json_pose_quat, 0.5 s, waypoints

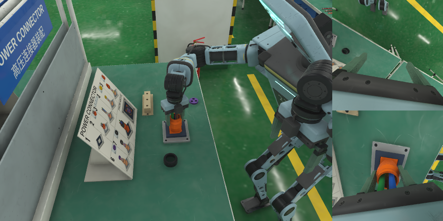R 526 -253 72, 0 0 -100, -100 -5 0, 57. L 430 257 374, 0 0 -100, 0 100 0, 110. Base. Camera 866 545 898, -26 -70 -66, -92 38 -3
{"right": {"position": [0.526, -0.253, 0.072], "rotation": [0.002, -0.726, 0.688, -0.001], "gripper": 0.057}, "left": {"position": [0.430, 0.257, 0.374], "rotation": [0.000, 0.000, 1.000, -0.001], "gripper": 0.110}, "base": [0.000, 0.000, 0.000]}

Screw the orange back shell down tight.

{"right": {"position": [0.526, -0.251, 0.070], "rotation": [0.000, -0.920, 0.391, -0.002], "gripper": 0.072}, "left": {"position": [0.430, 0.256, 0.374], "rotation": [0.001, 0.000, 1.000, 0.000]}}
